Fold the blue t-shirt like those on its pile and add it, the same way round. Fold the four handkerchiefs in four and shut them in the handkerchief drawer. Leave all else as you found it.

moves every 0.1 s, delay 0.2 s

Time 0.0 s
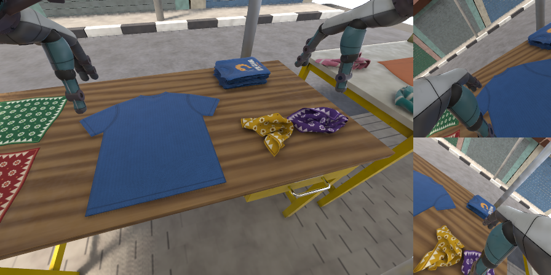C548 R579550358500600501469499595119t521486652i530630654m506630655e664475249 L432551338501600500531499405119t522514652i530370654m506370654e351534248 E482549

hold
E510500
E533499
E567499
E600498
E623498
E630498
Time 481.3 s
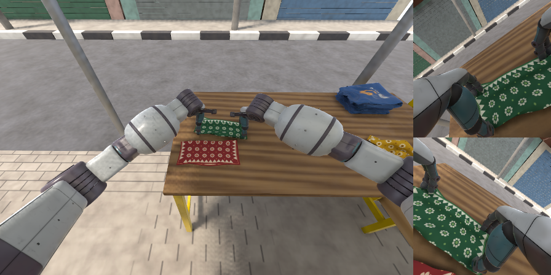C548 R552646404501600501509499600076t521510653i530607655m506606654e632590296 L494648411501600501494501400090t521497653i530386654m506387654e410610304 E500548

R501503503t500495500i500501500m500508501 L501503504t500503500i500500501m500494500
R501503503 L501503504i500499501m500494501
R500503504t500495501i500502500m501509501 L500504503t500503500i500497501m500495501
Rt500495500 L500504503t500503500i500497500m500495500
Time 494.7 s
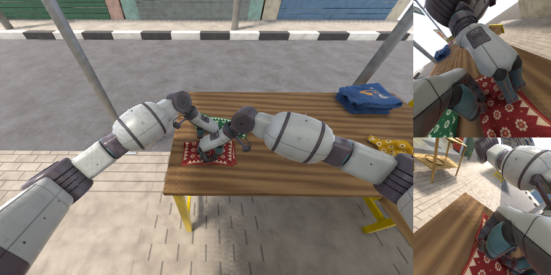C548 R508646356499600504400499502000t522551651i529571654m506571654e630589298 L506648377501600497400501501000t523447651i530428653m506429652e402605304 E500548

R501496501 L499496500i500515494
R501494500500500499500m500493497 L499494500500500501500
R500493500 L500493500m501504499
R500492500i500484494 L500492499
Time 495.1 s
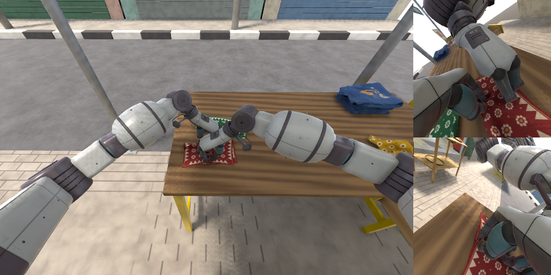C548 R509645355500600504400500502000t522551651i529571654m506570653e630589298 L505647377500600497400500502000t523446650i530428653m506432652e402604303 E500548

R500491500 L500490500t502483493
R500488500 L500488500i498516495
R500487500t503519492m501493497 L500487500
R500486500 L500486500
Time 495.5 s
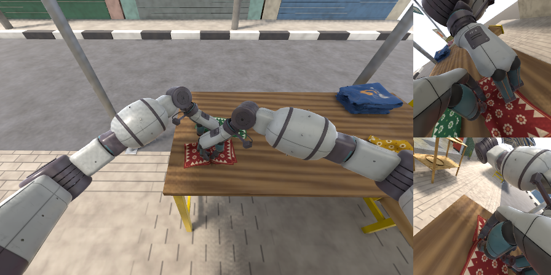C548 R509641355501600504400501502000t522551651i529571654m506570653e630587299 L505643377499600497400499502000t523446650i531428653m507433652e401603304 E500548

R500486500 L500486500t502481492i500516494m500503499
R500486500 L500486500
R500486500 L500487500m500503499
R500487500i500483494 L500487500
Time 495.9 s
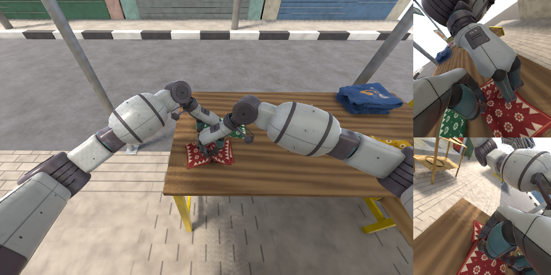C548 R509635355501600504400501502000t522551651i529571654m506569653e631585300 L506637377499600497400499502000t522447651i530429654m506433652e401601306 E500548

R500492500 L500492500
Lt502480492
Rt502520492
Li499516494
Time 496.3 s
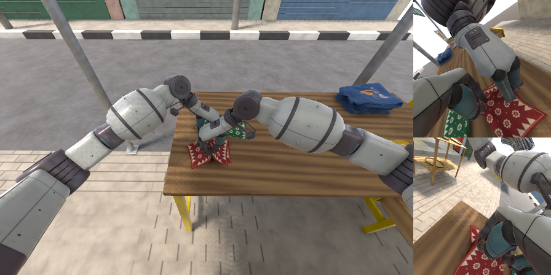C548 R509631355501600504400501502000t522551651i529571654m506569653e631583301 L505633377499600497400499502000t523446651i530429654m506433652e401599307 E500548

Li499517493m500504498
hold
R500496500 L500496500
R500488500 L500488500
R500481501e501489505 L500481500
R500479500 L500479499
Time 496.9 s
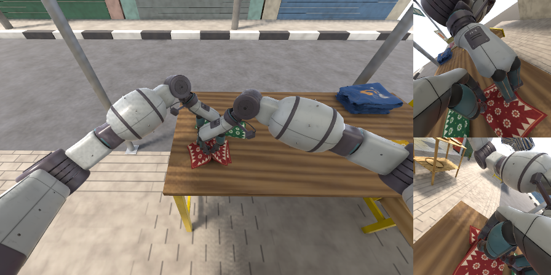C548 R509630355501600504400501502000t522551651i529571654m506569653e631583301 L506632377499600496400499502000t523446651i531429654m506434652e401599307 E500548

R500479500 L501479499
R499479500 L501479500
R499479501 L501480500
R499480500 L500480500
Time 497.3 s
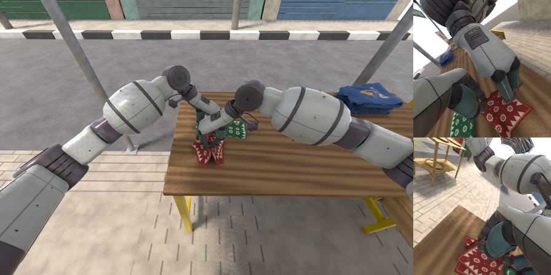C548 R509621356501600504400501502000t522551651i529571654m506569653e632579302 L506623377499600497400499502000t523446651i531429654m506434652e400596309 E500548

R500480500 L500480500e498489506
R500481500 L500480500
R500481500 L500481500
R500481500 L501481500
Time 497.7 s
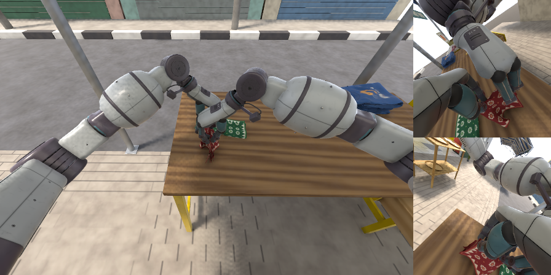C548 R508612355501600504400501502000t522551651i529571654m506569653e631576304 L506614376499600497400499502000t523446651i531429654m506434652e400592311 E500548

R500481500e501489504 L500481500
R500482500e501489504 L500482500
R500485501 L500485500
R500493500 L500493500
